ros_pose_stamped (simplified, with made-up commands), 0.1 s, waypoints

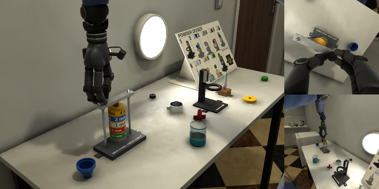R 744 85 208, -1 0 -100, -49 87 0, 16, tips 0 -21 176, 15 17 177, -15 18 177. Base. Camera -2 564 604, 69 -60 -41, -66 -75 -2
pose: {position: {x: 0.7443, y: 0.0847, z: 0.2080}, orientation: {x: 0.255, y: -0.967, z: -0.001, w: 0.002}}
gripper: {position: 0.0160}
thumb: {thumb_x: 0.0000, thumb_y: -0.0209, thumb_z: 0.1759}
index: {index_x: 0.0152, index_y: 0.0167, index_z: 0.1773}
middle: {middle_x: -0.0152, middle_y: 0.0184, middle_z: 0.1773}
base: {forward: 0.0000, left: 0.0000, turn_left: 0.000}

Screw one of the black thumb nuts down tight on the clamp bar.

pose: {position: {x: 0.7446, y: 0.0851, z: 0.2079}, orientation: {x: 0.058, y: -0.998, z: -0.002, w: 0.003}}
gripper: {position: 0.0009}
thumb: {thumb_x: 0.0000, thumb_y: -0.0034, thumb_z: 0.1684}
index: {index_x: 0.0152, index_y: 0.0058, index_z: 0.1732}
middle: {middle_x: -0.0152, middle_y: 0.0037, middle_z: 0.1714}
